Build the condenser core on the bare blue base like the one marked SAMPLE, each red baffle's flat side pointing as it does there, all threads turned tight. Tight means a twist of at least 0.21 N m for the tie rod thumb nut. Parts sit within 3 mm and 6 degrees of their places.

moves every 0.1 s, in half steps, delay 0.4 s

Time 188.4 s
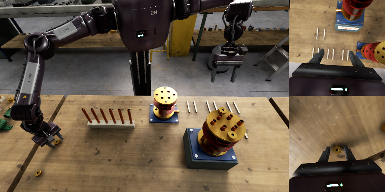C548 R370682332500600500448500415046e383571394 L590618375498592461400500506082e625551468

hold
hold
hold
hold
hold
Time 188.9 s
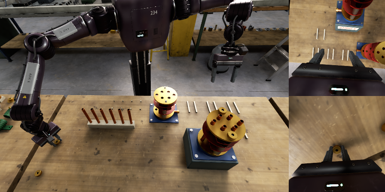C548 R370682332500600500448500415025e383571394 L590618375498592461400500506082e625551468

hold
R501492503 L501496503
R501480503e505484496 L501482503e498480495
R502464501e505468494 L501464503e498462495
R504450502e502460496 L503452504e498456495
R503448504e500460500 L502454505e498458495
R500456504e502464496 L503460504e499462493
R501462503e505466494 L501464503e499462493
R502464501e505464494 L501464503e501460494
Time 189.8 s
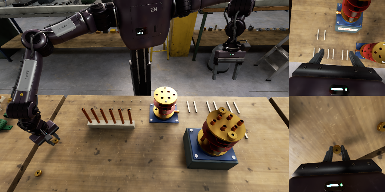C548 R370677332500600500448500415025e383567394 L590612375498592461400500506082e624547468

R501464503e505464494 L501466503e500458496
R502472505e506470492 L503476504e500464496
R503486504
hold
L501498503
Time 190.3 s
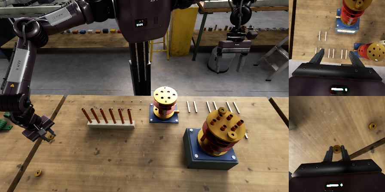C548 R370665332500600500448500415025e383557395 L590601375498592461400500506082e624536468

hold
hold
R511492506499498502500
R525486508
R545474512500496500500
